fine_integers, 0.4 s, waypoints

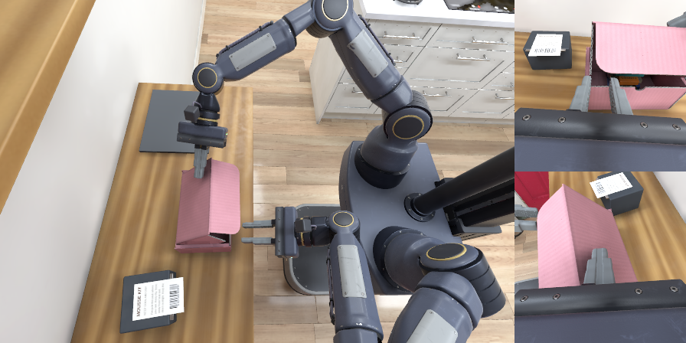R 605 -48 1039, 12 79 -61, 99 -15 0, 0. L 481 92 998, 94 -4 -33, -5 -100 0, 25. Base. Camera 501 222 1614, -7 -43 -90, -100 1 7
60526,-4811,103861,-18138,-15607,-8922,0,48139,9177,99786,25374,-573,18031,2534,0,0,0

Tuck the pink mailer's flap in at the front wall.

60535,-4844,103785,-18137,-15606,-8908,0,50302,3487,103973,27339,-77,15440,2534,-10,-18,2
